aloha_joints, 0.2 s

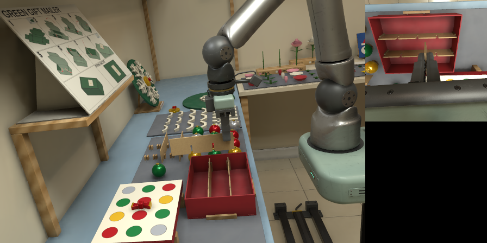R joints -21 5 8 119 -1 56 27, 383 188 202, 1 0 -100, -5 100 0, 2. Torso joints 470. Base. Camera 384 972 551, 13 -93 -35, -99 -8 -14
[-0.372, 0.088, 0.139, 2.076, -0.020, 0.973, 0.472, 0.02, 0.470, 0.000, 0.000, 0.000]

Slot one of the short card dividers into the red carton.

[-0.431, 0.099, 0.168, 2.102, -0.019, 0.940, 0.704, 0.00, 0.470, 0.000, 0.000, 0.000]
